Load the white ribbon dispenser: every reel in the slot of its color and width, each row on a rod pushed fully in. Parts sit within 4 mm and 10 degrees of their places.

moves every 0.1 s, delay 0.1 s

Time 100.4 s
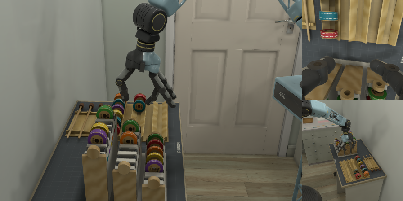C526 R488637535485599500599515496056t500459676i530623658m500539678r470620661e581504583

R500518556500500496500e505521529
R500518555501501496500r500502498e505520526
R500517554501501496500
R500518555501500495500
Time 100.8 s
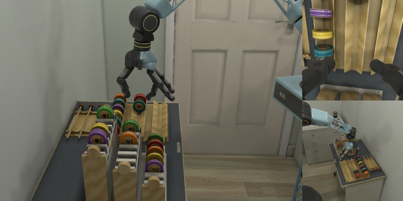C526 R488646561493600500600507496056t500459676i530624657m500539678r470623659e584514596

R500518554500500495500
R500523549500500496500
R500527541501500497500
R500526525e495520513
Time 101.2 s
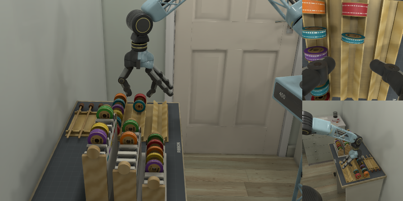C526 R488653580499600499600501496056t500459676i530624657m500539678r470623659e585523606

R500520510e495514508
R500510502e496506502
R500503499e498500499
Re499499499
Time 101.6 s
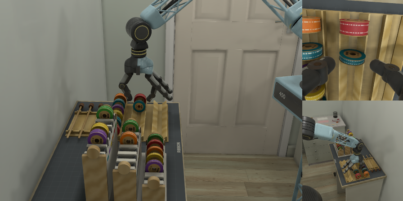C526 R488662587500600500600500496056t500459676i530624657m500539678r470623659e583530609

hold
R500500500500501500500
R500503500500502500500
R500508500500504500500
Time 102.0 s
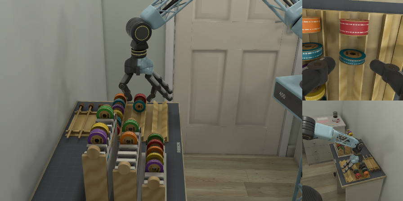C526 R488662587500600501600500495056t500459676i530624657m500539678r470623659e583530609

R500514499500505500500
R500517499500505500500t500502500m500498500r500502498
R500515499500503500500t500505500m500494500
R500511500
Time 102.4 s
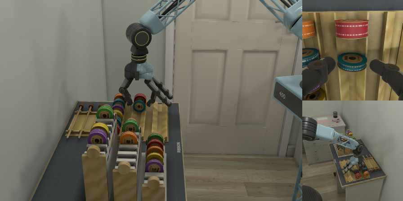C526 R488668587500600500599500489055t500460676i530624657m500538678r470622659e580531609

R500506500t500502500m500496499
Rt500508498i500496504m500488497r500500499
Rt500513497i500493506m500480494r500496503
Rt500514496i500493506m500480494r500493506
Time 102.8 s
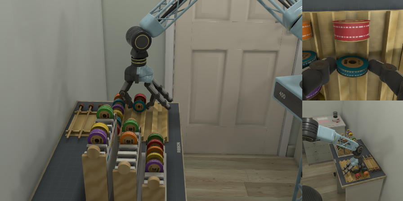C526 R488670587500600500599500488047t500463676i530623659m500534678r470620661e579533609

R500498500t500514497i500492506m500481495r500494505
R500492500t500513497i500492506m500482495r500495503
R500483500t500512498i500492506m500483496r500495503
R501469498t500511498i500492505
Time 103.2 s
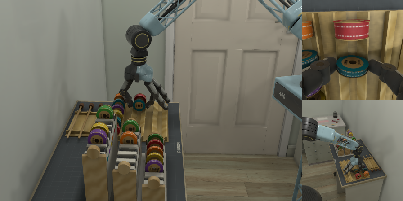C526 R488668587500600501599500488046t500464675i530613666m500533678r470609670e580532609

R503459493i500492505m500484496r500501499
R508462478500500501500t500510498i500493504m500484496e516474489
R513473462500500503500i500493504m500485497
R517484452500499504500t500509498m500486497
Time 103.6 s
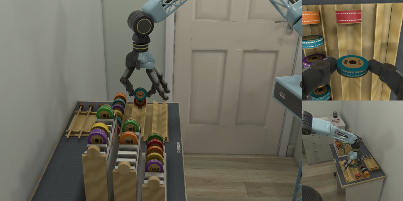C526 R490653581499600501599501488046t500464676i530604672m500533678r470603674e585523606

R519489448500499504500i500495502
R519492447500499504500t500508498m500487497
R519492447499499504500i500497501e504477478
R519491447499499504500i500496501m500488497e504478477
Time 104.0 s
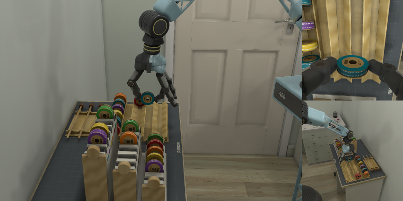C526 R498649559492600502599508489046t500464676i530598675m500534678r470602674e588510596

R519492448500498504500e502477473
R519492447500498505500i500498501e501477469
R518492446500499505500
R516492447499499504500
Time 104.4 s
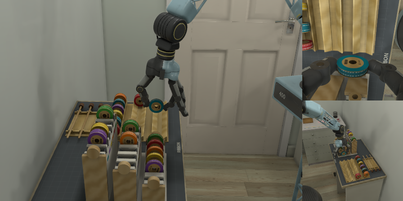C526 R506645537485599502598515491046t500464676i530594676m500534678r470602674e589500583

R513494446499499504500
R508496445500499504500
R503498443500499504500e485491464
R500499443500499504500e482496466
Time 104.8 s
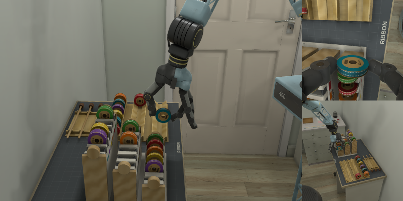C526 R511643514478598502597522493046t500464676i530594676m500534678r470602674e587492567

R498500444500499504500e481497466
R498499444500498505500e481498464
R498499443500498505500e481500465
R498499444500499505500e481502465
